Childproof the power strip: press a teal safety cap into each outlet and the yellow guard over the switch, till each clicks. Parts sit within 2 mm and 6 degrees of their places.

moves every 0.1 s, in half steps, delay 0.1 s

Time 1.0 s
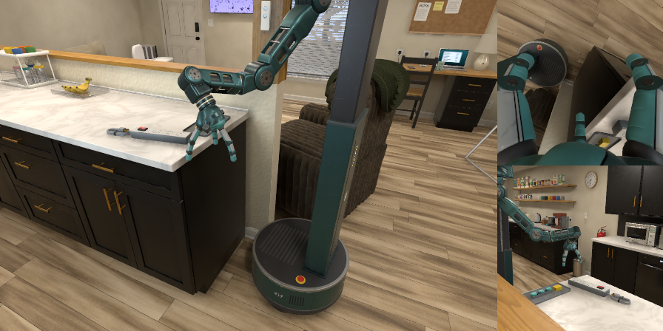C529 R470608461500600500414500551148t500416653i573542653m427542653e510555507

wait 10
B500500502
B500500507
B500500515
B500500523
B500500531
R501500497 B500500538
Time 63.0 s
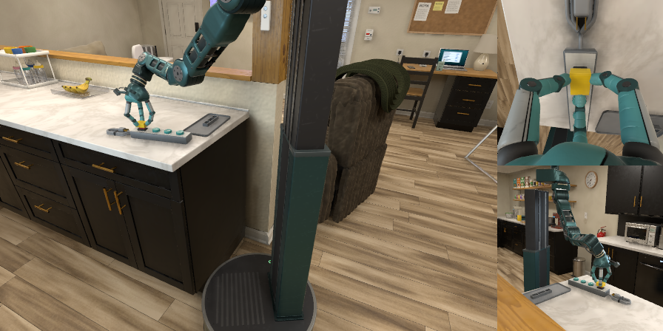C529 R388608528499600499568501574032t500475651i522512651m480512651e449550497

R500510500i479481486m519486489
R500510500t500521490i479481486m518486489
R500512500i479481486m518486489
R500512500i479481486m518486489
R500512500i479481486m518486489
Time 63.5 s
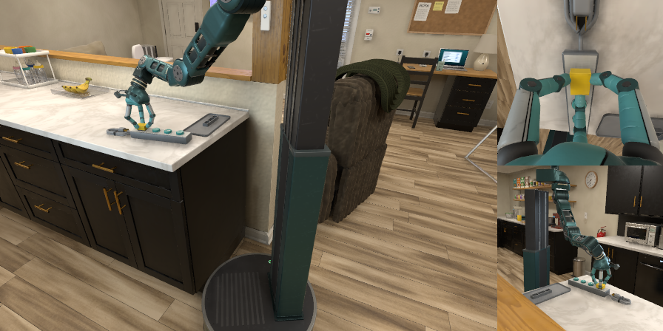C529 R388611528499600499567501574032t500476651i522512651m480512651e449549497

R500512500i479481486m518486489
R500516500i479481487m518486490
R500520500t501520491i479480487m518486490
R500524500i479480487m518486490
R500528500t500519491i476486487m523487487
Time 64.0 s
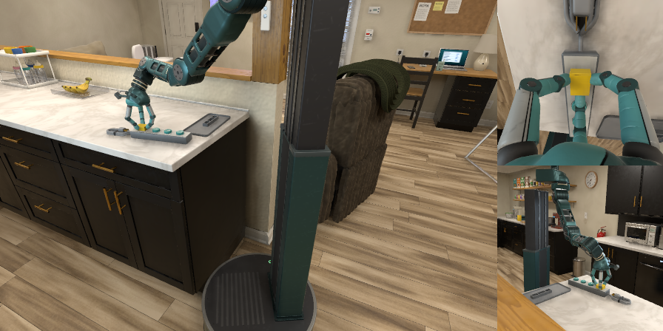C529 R388611528499600500567501574032t500476651i521512651m480512651e449549497

R500532500
R500538500
R500542500
R491506505499500498500
R491504505499500498500
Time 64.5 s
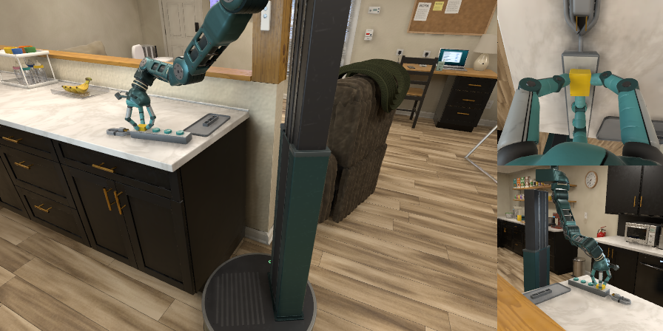C529 R388612528498600500567502574031t500475651i521512650m480511650e448548498

R491508505
hold
hold
hold
Rt500518492i478487488m521488488
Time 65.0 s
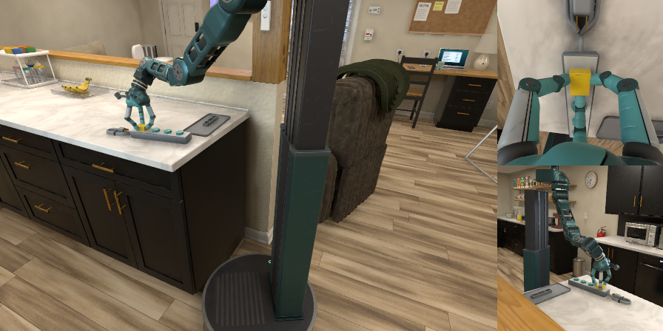C529 R388612528498600500567501574032t500475651i521512650m480511650e449549498

R495506503t500509497i489493496m511494496
R497504502t500499500i500500501m501500500
R498502501i501500500m499500500
R500498500t500499500i501501500m499501500
R500484500t500499500i501501500m499501500
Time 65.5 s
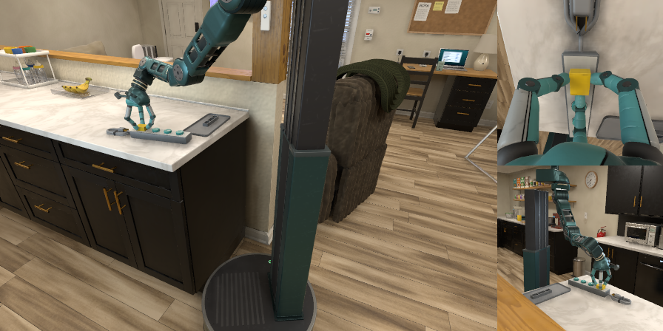C529 R388611528498600500567501574035t500473651i523513651m479512651e449549497

R500466500t500497500i502501500m498501500
R500442500t500489500i509505500m490506500
R503426496501500497500t500484501i514508501m485509501
R508418493t500481501i517510501m482511501
R515424489t500481501i518510501m482510501
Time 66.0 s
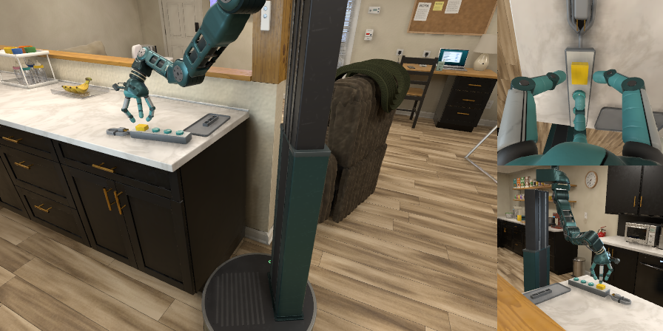C529 R388601528499600500567501574055t500463652i530518652m470517651e449549497

R523440487t500485500i515509500m485509500
R526454485499500498500
R523466487m495503500
R517476490
R509490495
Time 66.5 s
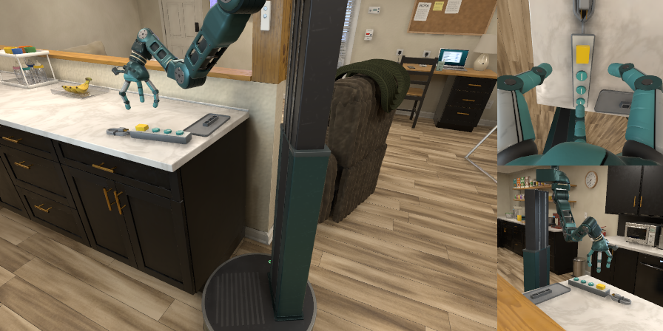C529 R393585525499600500568500574099t500442652i550529652m450529652e451551496

hold
R500500500
hold
hold
hold
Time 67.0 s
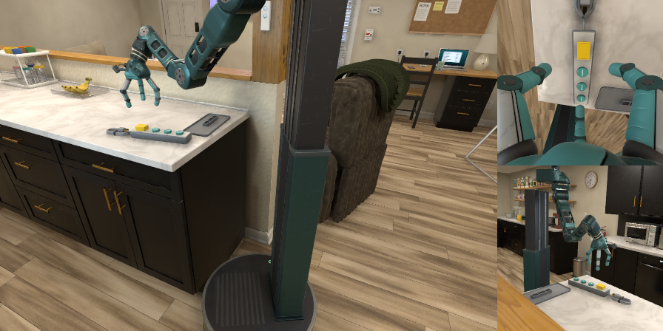C529 R394584525500600500568500574100t500442652i550529652m450529652e451552496

hold
hold
hold
hold
hold
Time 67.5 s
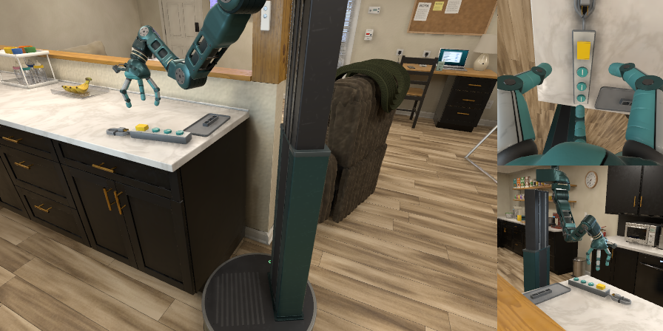C529 R394584525500600500567500574100t500442652i550529652m450529652e451552496

hold
hold
hold
hold
hold
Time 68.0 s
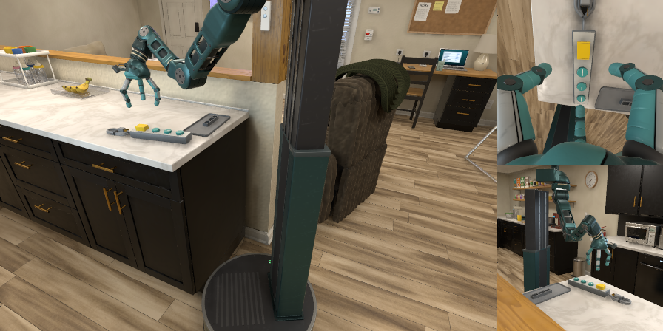C529 R394584525500600500567500574100t500442652i550529652m450529652e451552496

done
